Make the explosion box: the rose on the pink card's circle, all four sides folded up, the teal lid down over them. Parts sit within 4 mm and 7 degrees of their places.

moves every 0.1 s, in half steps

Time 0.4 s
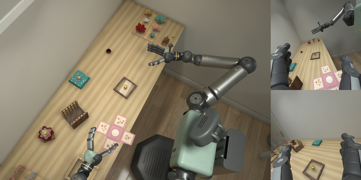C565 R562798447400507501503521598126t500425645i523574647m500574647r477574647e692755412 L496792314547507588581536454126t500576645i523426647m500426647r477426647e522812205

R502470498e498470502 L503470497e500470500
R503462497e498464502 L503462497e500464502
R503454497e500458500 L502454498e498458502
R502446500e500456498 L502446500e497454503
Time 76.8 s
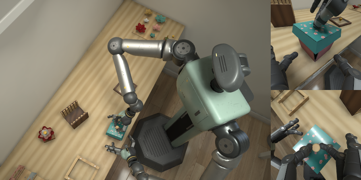C565 R514843341459585468458514590015t500483644i523582644m500516646r477584643e508750428 L522857322465550579592500540095t500557645i523397629m500445647r477401633e613790242

L517500465
L508498482
hold
hold
hold
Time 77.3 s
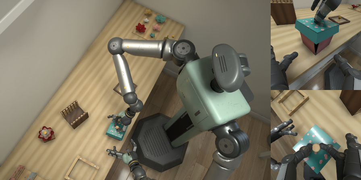C565 R514843341459585468458514590015t500483644i523582644m500516646r477584643e508750428 L524857317465550579592500540095t500557645i523397629m500445647r477401633e615788239

hold
R504502499504498501500
R505504497509498504500e492502463
R505504495509500504500
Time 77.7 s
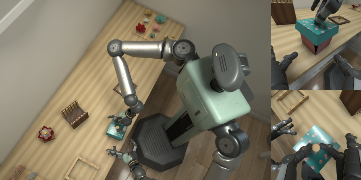C565 R515844341458586471457510590015t500483644i523582644m500516646r477585643e507751424 L524857317465550579592500540095t500557645i523397629m500445647r477401633e615788239

R503504495509500504500
R503504495509500504500
R503504497509500504500
R506504499507500505500
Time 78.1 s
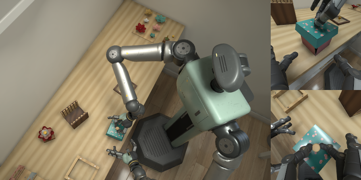C565 R515845340456586476456502590015t500483644i523582644m500516646r477585643e507752416 L524857317465550579592500540095t500557645i523397629m500445647r477401633e615788239

R504504499505500503500
R502504500504500501500
R502506500
hold
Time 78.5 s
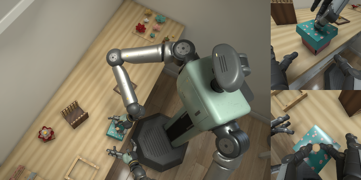C565 R515846340455587478456500590015t500484644i523582644m500516646r477585643e507754412 L524857317465550579592500540095t500557645i523397629m500445647r477401633e615788239

R502500502
hold
Rt500513495m500480491
Rt500514494m500477490
hold
R500502502
hold
R502504502
hold
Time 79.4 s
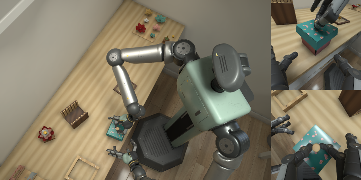C565 R515846340455586478456500590014t500484644i523582644m500516646r477585643e507754413 L524857317465550579592500540095t500557645i523397629m500445647r477401633e615788239

hold
Rt500511496m500482493r500503498 L503492497
R500504502500500500500t500504499m500494498r500501499 L505484493
Rt500499500m500500501r500501500 L506478488
Rm500501500 L508476488
